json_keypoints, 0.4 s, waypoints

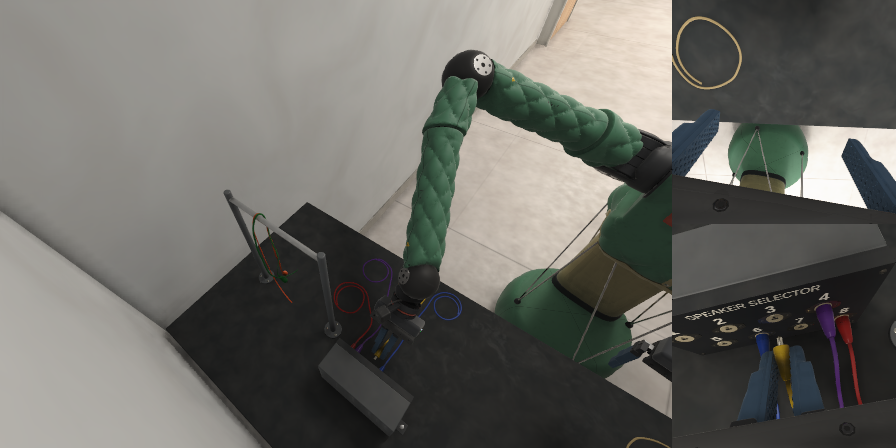R 938 -353 68, 63 12 -77, 19 -98 0, 13. L 640 41 183, 0 0 -100, 0 -100 0, 110. Base. Camera 1134 -226 849, -37 -50 -79, -76 65 -5
{"right": {"points": [862.0, -367.3, 160.0, 934.5, -336.7, 67.9, 940.6, -368.7, 67.8]}, "left": {"points": [640.2, 40.4, 303.3, 640.0, -24.3, 183.2, 639.9, 105.7, 183.5]}, "base": [0.0, 0.0, 0.000]}

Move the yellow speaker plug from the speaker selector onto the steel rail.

{"right": {"points": [814.7, -376.7, 288.7, 905.0, -349.3, 213.9, 908.8, -369.0, 213.8]}, "left": {"points": [639.6, 40.4, 303.6, 639.5, -24.3, 183.5, 639.4, 105.7, 183.8]}, "base": [0.1, 0.0, 0.000]}
